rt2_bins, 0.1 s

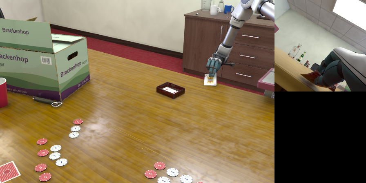R 257 -529 34, 81 13 -57, 57 9 82, 0, tips 15 38 126, 24 53 126, 7 51 127, -10 40 66. Camera 1615 64 637, -69 -57 -44, -63 78 -1

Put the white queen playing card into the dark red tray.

0 128 128 129 128 128 128 255 128 129 127 127 128 128 128 126 127 128 128 128
